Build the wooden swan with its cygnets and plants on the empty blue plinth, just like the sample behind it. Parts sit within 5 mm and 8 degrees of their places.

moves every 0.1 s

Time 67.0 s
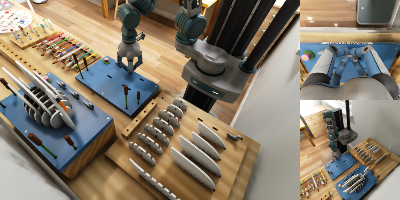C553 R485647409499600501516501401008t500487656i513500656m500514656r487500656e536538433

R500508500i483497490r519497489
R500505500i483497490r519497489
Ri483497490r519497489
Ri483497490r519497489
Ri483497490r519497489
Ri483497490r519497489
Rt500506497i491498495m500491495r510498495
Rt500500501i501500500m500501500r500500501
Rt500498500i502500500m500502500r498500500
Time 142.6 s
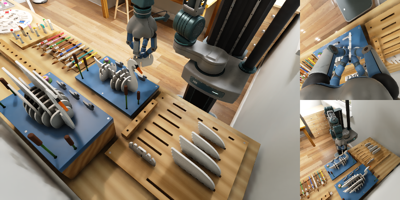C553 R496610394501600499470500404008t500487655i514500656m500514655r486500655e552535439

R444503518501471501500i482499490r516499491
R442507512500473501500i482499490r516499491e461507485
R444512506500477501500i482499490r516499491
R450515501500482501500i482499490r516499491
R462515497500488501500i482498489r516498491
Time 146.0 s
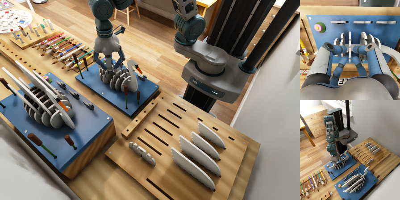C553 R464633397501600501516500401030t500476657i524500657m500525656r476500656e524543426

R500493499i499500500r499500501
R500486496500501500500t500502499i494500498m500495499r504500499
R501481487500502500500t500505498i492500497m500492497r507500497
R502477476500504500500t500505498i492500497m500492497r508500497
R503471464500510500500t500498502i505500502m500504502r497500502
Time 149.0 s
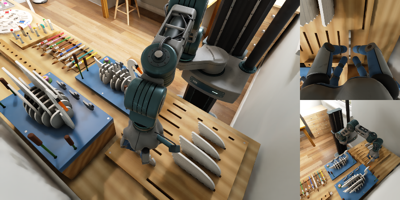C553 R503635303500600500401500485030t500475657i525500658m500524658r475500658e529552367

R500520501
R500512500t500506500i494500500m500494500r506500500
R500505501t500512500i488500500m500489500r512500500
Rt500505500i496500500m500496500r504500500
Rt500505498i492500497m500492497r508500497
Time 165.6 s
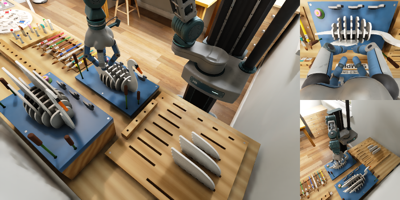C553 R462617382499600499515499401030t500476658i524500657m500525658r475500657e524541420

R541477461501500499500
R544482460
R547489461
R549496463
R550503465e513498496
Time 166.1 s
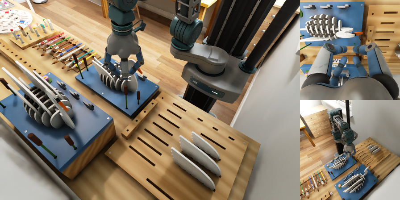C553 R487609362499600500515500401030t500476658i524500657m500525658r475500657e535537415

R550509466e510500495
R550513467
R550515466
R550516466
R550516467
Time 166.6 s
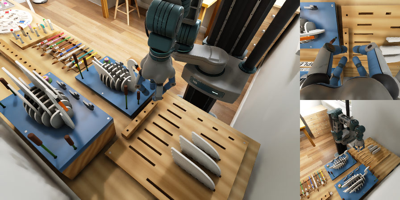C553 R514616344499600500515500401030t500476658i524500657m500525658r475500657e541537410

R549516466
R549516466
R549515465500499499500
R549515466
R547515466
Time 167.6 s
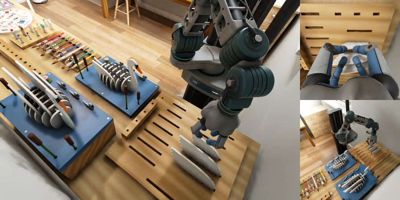C553 R559630314500600501515501401030t500476658i524500657m500525658r475500657e550542381

hold
hold
hold
hold
R500507500
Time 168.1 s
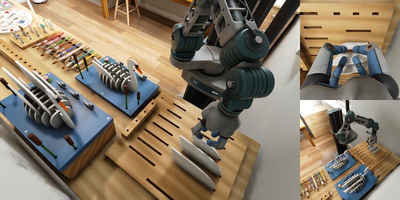C553 R559631313500600500515500401030t500476658i524500657m500525658r475500657e550542381

R500515500
R500523500
R500527501
R500521501
R500512500t500507500i495500501m500493500r505500501
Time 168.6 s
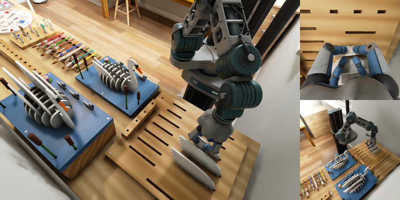C553 R559642313500600500515500401030t500476658i524500657m500525658r475500657e550544377

R500504500t500511500i489500501m500488500r511500501
R500501500t500506499i489500500m500492499r512500500
Rt500506500i494500500m500494500r506500500
R500500500t500504499i497500498m500495498r504500498
Rt500510495i489500493m500487493r511500493
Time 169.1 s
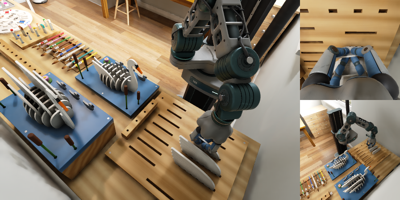C553 R559643313500600500515500401012t500485658i516500658m500516658r484500658e550544377

R500499500t500513492i481500488m500480488r519500488
R500492500i484500490m500482489r517500490
R499484501i483500491m500481489r517500490
R494483508t500513493i482500490m500480488r518500489
R487485517r519500489
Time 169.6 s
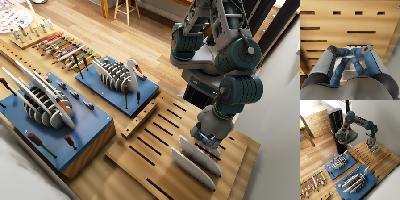C553 R557637316500600500516500401008t500487656i513500656m500514657r486500656e550543380

R478485529
R471484539m500479488
R467482545
R466481547
R466481548
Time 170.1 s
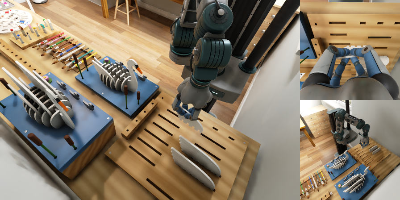C553 R541628337500600499516499401008t500487656i513500656m500514657r486500656e545537402

R466481548
R466480548
R466480548
R466480549
R466481549
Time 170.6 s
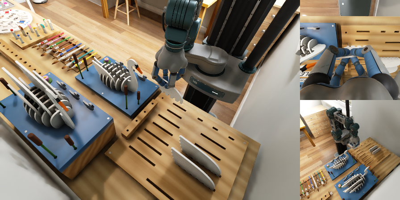C553 R522617363500600499516499401008t500487656i513500656m500514657r486500656e547535427

R465482548
R464483546
R460486544
R456491542
R452498539e492500501
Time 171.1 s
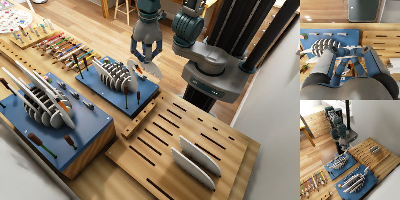C553 R501610387501600500516499401008t500487656i513500656m500514657r486500656e552535438

R450503536
R448507534
R446510530
R448512528
R453512526
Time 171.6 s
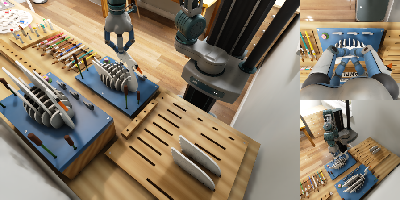C553 R473614404501600500516500401008t500487656i513500656m500514657r486500656e539537434

R464511519
R475510511
R487506505500500501500
hold
hold
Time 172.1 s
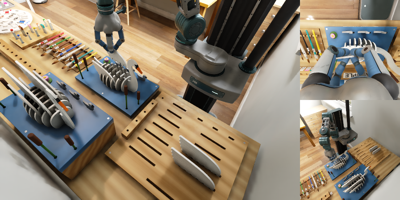C553 R464618409500600500516500401008t500487656i513500656m500514657r486500656e531539433

hold
Rm500479487r518500489
R500501500
R500504499500501500500
R500508499499502500500
R500511500
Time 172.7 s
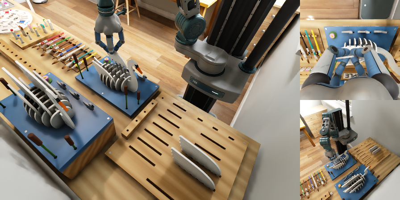C553 R464620409500600499514499401008t500487656i513500656m500514657r486500656e531539433

R500513501
R500515500
R500515499
R500515500
R500514500
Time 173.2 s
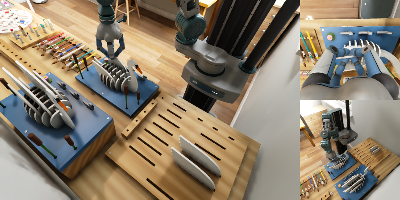C553 R464627409500600499514499401008t500487656i513500656m500514657r486500656e529540433

R500512500
R501509500
R500505499
R500501499
hold
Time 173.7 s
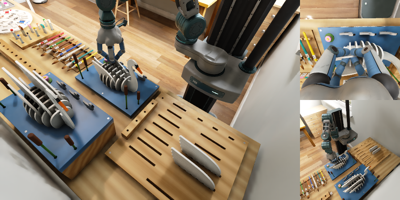C553 R464631409500600499514499401008t500487656i513500656m500513657r486500656e528541432

hold
R500500500t500510495i487500493m500483491r514500493
Rt500503498i496500498m500494497r505500498
Rt500499500i501500500m500501500r499500500
Rt500497500i503500500m500503500r497500500
Rt500495500i505500500m500505500r495500500
Rt500490500i509500500m500509500r491500500
Rt500490500i511500500m500510500r490500500
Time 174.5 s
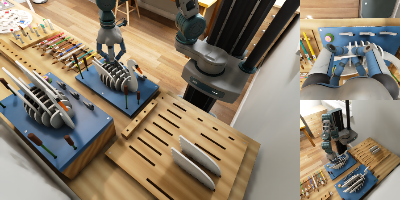C553 R464631409500600499514499401023t500478657i521500656m500521657r479500657e528541433

Rt500494501i506500501m500506501r495500501
R500498500t500499501i502500501
R500491500
R501483500m500499500
R505480498
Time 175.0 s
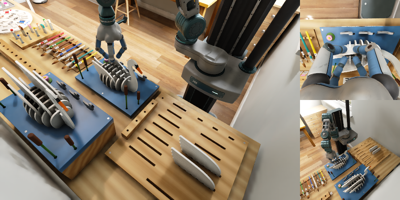C553 R465627409500600499514499401031t500475658i525500657m500525658r475500658e529540433

R512481495
R524479488
R536476482
R544474477
R547475473
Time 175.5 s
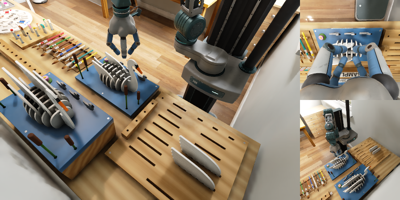C553 R482614400499600499514499401030t500475658i525500657m500525658r475500658e542536435

R548479468
R547482465e517498507
R545487461
R543493457
R540499452501499499500
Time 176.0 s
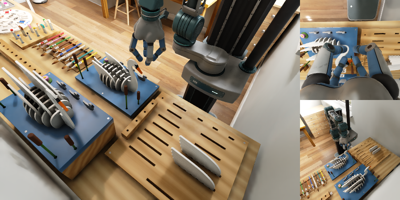C553 R506607380499600499514499401030t500475658i525500657m500525658r475500658e551534437

R536503449
R534508449
R531511448
R529512447
R529513446
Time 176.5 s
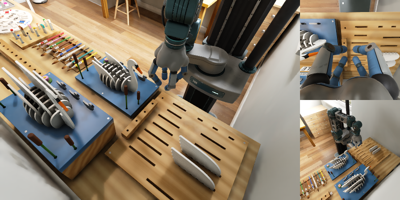C553 R524612352500600501515501401030t500475658i525500657m500525658r475500658e545535422

R528514446
R528514447
R527514447
R527515448e500512452
R528515448499499500500e503514451
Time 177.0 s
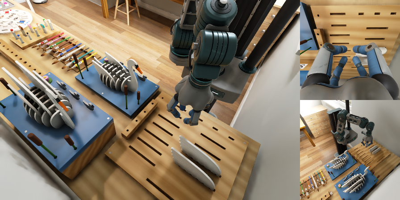C553 R539620324500600501515501401030t500475658i525500657m500525658r475500658e544538397

R528514449
R527513450
R526512454
R520510466
R513508478
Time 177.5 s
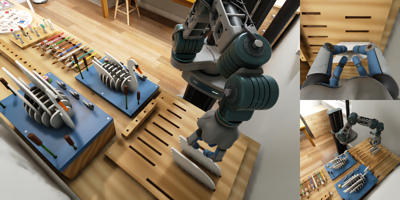C553 R553626301500600501515501401030t500476658i525500657m500525658r475500658e548545373

R505504490
hold
hold
hold
R500508500
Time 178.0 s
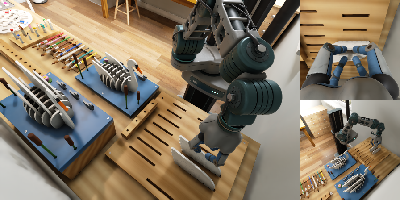C553 R553627300500600500515500401030t500476658i525500657m500525658r475500658e549546370

R500517501
R501525501
R501528501
R500522501
R500512501t500506500i494500500m500493500r507500500
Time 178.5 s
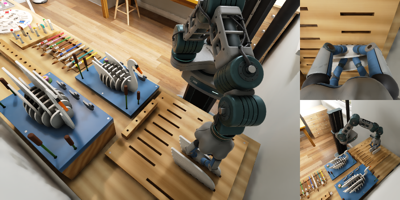C553 R554639300500600500515500401030t500476658i525500657m500524658r476500658e549548368

R500504501t500504499i497500499m500497499r503500499
R500501500t500507497i490500496m500490496r510500496
Rt500505500i495500500m500494500r506500500
Rt500503501i497500501m500497501r504500501
Rt500502502i499500502m500498502r502500502
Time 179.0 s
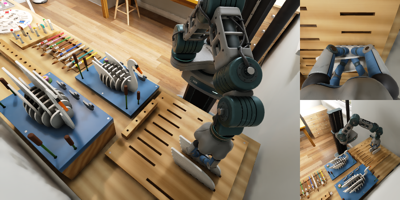C553 R554639300500600500515500401014t500483658i517500657m500516657r484500658e549548368

Rt500502498i497500498m500496497r504500497
Rt500507495i488500493m500487492r512500492
Rt500512492i481500488m500480487r520500487
Rt500512493m500482489r518500489
R500499500
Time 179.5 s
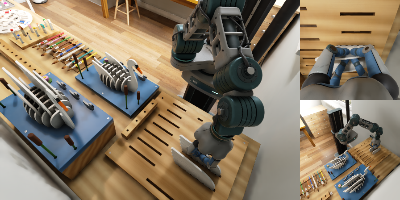C553 R554640300500600500515500401009t500486655i514500655m500513655r487500655e549548368

R500492500i484500491
R499484501
R495481507
R490482515
R483481528
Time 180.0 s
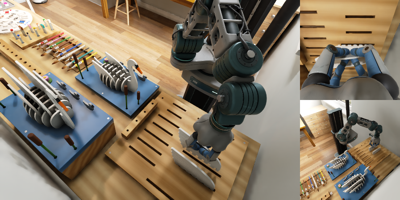C553 R551631305500600500515500401008t500486655i514500655m500513655r487500655e548545372

R479478540
R478477548
R479478551
R479479553
R480480554
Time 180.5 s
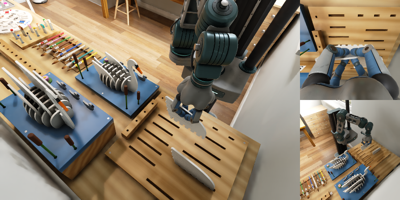C553 R539620331500600499515499401008t500486655i514500655m500513655r487500655e544537398

R479480554i485500492
R477481553
R473482551
R470483550
R466485547
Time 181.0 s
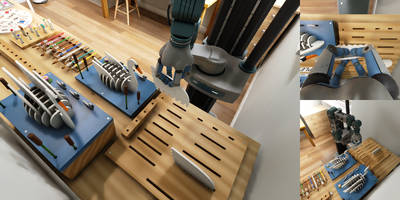C553 R524610358500600499515499401008t500486655i515500655m500513655r487500655e546534425

R463486545
R459486543
R457487541
R454489539
R452491537
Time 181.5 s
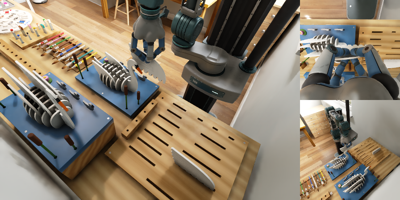C553 R501603381500600499515499401008t500486655i515500655m500513655r487500655e550534435

R450494535e487502498
R449496533e480504497
R448500533
R448504530
R452513526i486499493r517499490
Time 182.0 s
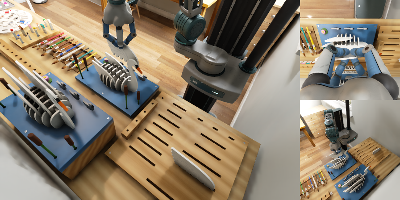C553 R475603398501600500515500401008t500486655i515500655m500513655r487500655e539536433

R458520522
R472522513
R486520505
R496513501
hold
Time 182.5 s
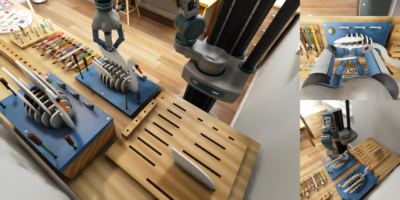C553 R465613403500600500515500401008t500486655i515500655m500513655r487500655e530539431

R499500500
hold
hold
R499504499500501499500
R498509498500501498500
R498512498500500498500
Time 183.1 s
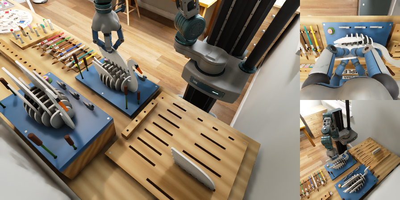C553 R464614403501600500515500401008t500486655i515500655m500513655r487500655e529540430

R499513499
R501513500
R501513500
R500512500
R500512500
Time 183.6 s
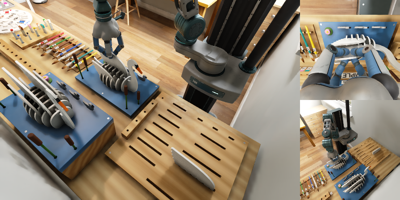C553 R464621402502600500515500401008t500486655i515500655m500513655r487500655e527541430

R500510500i486499493r517499490
R500508500i487499493r517499490
Ri487499493r517499490
R500501500i487499493m501483490r517499490
Ri487499493m501483489r517499490
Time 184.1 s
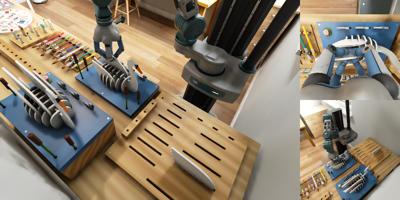C553 R464625402502600500515500401008t500486655i515500656m500513655r487500655e527541430

Ri487499493m501483489r517499490
Rt500508496i490499495m501487493r513499493
Rt500503499i497500499m500496498r504500498
Rt500499500i501500500m500501500r499500500
Rt500497500i503500500m500503500r497500500
Rt500495500i505500500m500505500r495500500
Rt500491501i508500501m500510501r490500501
Rt500491502i509500501m500510502r489500502
Rt500495501i506500501r493500501
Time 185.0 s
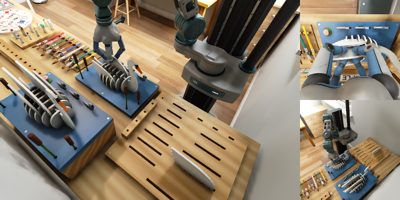C553 R464625402502600500515500401027t500476657i523500657m500522656r477500656e527541430

R500499500m500503501r497500501
R500491500
R500483499
R501480495
R503481489t500499500
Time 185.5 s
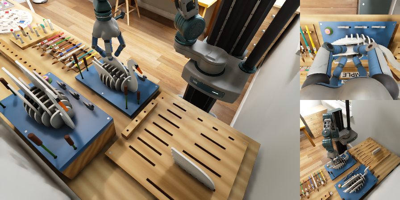C553 R464619402502600500515500401032t500475657i526500657m500525657r474500657e528540429

R506480476t500503499i495500498m500494498r506500498
R510478464t500499500i501500500m500500501r501500500
R515479453t500504498i493500497m500493497r507500497
R519481448t500508497i487500495m500487494r513500494
R523487447t500511496i483500493m500483492r516500493e502500480
